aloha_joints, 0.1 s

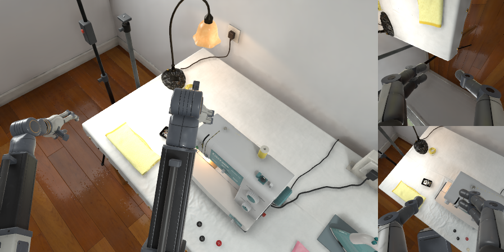R joints 8 121 192 0 -91 91, 693 -259 402, 50 -7 -86, -15 -99 -1, 70, tips 0 -44 145, 12 43 147, -12 43 147. L joints 10 95 195 15 -59 -52, 804 250 160, 61 -12 -78, -59 59 -55, 55, tips 0 37 145, 12 -36 146, -12 -35 146. Torso joints 537. Camera 197 -245 1072, 56 0 -83, 3 -100 2
[0.180, 1.661, 0.195, 0.267, -1.036, -0.914, 0.44, 0.000, 0.037, 0.145, 0.012, -0.036, 0.146, -0.012, -0.035, 0.146, 0.138, 2.115, 0.192, -0.001, -1.583, 1.586, 0.55, 0.000, -0.044, 0.145, 0.012, 0.043, 0.147, -0.012, 0.043, 0.147, 0.537]

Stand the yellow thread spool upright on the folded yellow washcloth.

[0.180, 1.661, 0.195, 0.266, -1.036, -0.913, 0.44, 0.000, 0.038, 0.145, 0.012, -0.036, 0.146, -0.012, -0.036, 0.146, 0.222, 2.120, 0.182, 0.002, -1.590, 1.580, 0.56, 0.000, -0.044, 0.145, 0.012, 0.043, 0.146, -0.012, 0.043, 0.147, 0.537]
